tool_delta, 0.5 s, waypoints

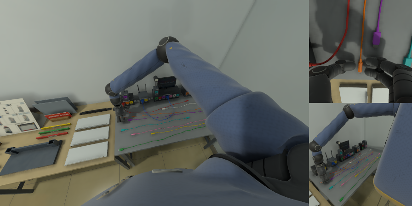R -301 827 512, -6 100 3, 13 4 -99, 22, tips 0 -23 159, 15 22 160, -15 21 160. Base. Head -12 50. Camera 1620, 0 77 64, 100 0 0

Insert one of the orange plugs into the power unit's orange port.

R501500513500500500486t500507500i500493500m500491500 B500500500
